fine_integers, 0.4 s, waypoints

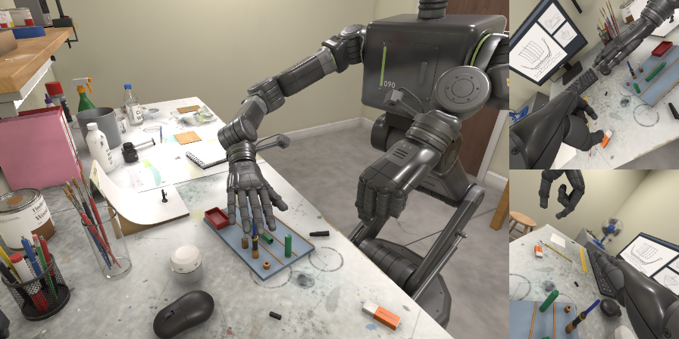R 621 68 106, 19 40 -90, 39 81 44, 28, tips 56 104 75, 27 141 100, 4 153 102, -17 145 97, -40 123 85. L 495 237 177, 0 0 -100, -98 18 0, 12, tips 15 -28 124, 15 -66 126, 7 -44 74, -10 -40 66, -21 -39 60. Base. Camera 898 478 511, -48 -73 -48, -82 57 -4
62145,6773,10621,6650,28968,6786,2837,5552,10386,7461,2652,14114,10001,425,15333,10182,-1743,14451,9719,-3965,12333,8474,49479,23666,17712,-20110,24097,6,1209,1492,-2763,12446,1523,-6555,12558,665,-4389,7378,-977,-4004,6595,-2141,-3918,5965,0,0,0

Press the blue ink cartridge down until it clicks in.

62669,7968,7653,6391,28788,7151,2896,5580,10403,7423,2678,14369,9621,433,15345,10167,-1736,14453,9714,-3976,12334,8470,49499,23618,17731,-20109,24096,2,1249,1486,-2775,12446,1514,-6533,12556,661,-4395,7395,-986,-3989,6544,-2119,-3921,5972,-2,14,-2
